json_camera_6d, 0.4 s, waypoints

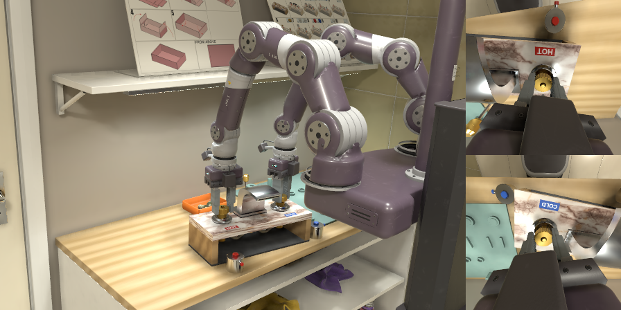R 145 124 1516, -4 96 29, -61 21 -77, 35. L -28 149 1411, -3 96 29, -91 9 -40, 34. Base. Camera 686, 4 -96 -29
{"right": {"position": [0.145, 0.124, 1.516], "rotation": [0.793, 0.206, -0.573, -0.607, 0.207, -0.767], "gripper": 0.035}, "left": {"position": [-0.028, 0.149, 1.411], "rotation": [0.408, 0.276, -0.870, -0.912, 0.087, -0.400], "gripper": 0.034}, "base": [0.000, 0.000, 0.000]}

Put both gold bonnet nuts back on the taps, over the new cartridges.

{"right": {"position": [0.143, 0.127, 1.517], "rotation": [0.787, 0.205, -0.581, -0.615, 0.198, -0.763], "gripper": 0.025}, "left": {"position": [-0.029, 0.152, 1.412], "rotation": [0.400, 0.270, -0.876, -0.916, 0.086, -0.392], "gripper": 0.000}, "base": [0.000, 0.000, 0.000]}
